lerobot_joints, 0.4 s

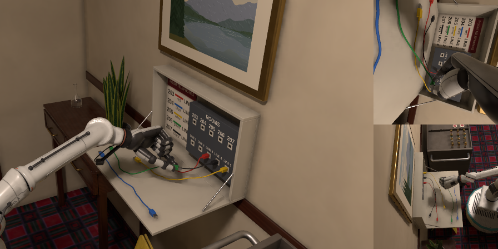R joints -37 -13 93 -48 50 -44, 589 229 110, 74 -42 -53, 50 87 0, 1, tips 21 50 176, 23 79 178, 9 64 89, -15 61 80, -31 60 72. Torso joints 189. Base. Camera 298 -845 821, 27 86 -44, 96 -26 7
{"j1.pos": -37.2, "j2.pos": -13.1, "j3.pos": 92.9, "j4.pos": -48.1, "j5.pos": 50.0, "j6.pos": -44.2, "grip.pos": 0, "thumb_x.pos": 20.9, "thumb_y.pos": 49.9, "thumb_z.pos": 176.4, "index_x.pos": 22.8, "index_y.pos": 79.3, "index_z.pos": 178.1, "middle_x.pos": 9.2, "middle_y.pos": 64.4, "middle_z.pos": 88.6, "ring_x.pos": -14.5, "ring_y.pos": 61.2, "ring_z.pos": 79.5, "little_x.pos": -31.3, "little_y.pos": 59.7, "little_z.pos": 72.4, "t1.pos": 188.5, "forward.pos": 0.0, "left.pos": 0.0, "turn_left.pos": 0.0}

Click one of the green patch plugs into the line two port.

{"j1.pos": -29.0, "j2.pos": -11.4, "j3.pos": 90.9, "j4.pos": -10.0, "j5.pos": 40.9, "j6.pos": -80.5, "grip.pos": 0, "thumb_x.pos": 25.0, "thumb_y.pos": 81.4, "thumb_z.pos": 164.3, "index_x.pos": 28.8, "index_y.pos": 48.7, "index_z.pos": 164.5, "middle_x.pos": 9.2, "middle_y.pos": 64.4, "middle_z.pos": 88.4, "ring_x.pos": -14.8, "ring_y.pos": 61.6, "ring_z.pos": 79.1, "little_x.pos": -30.2, "little_y.pos": 58.7, "little_z.pos": 72.8, "t1.pos": 188.5, "forward.pos": -0.1, "left.pos": 0.0, "turn_left.pos": 0.0}
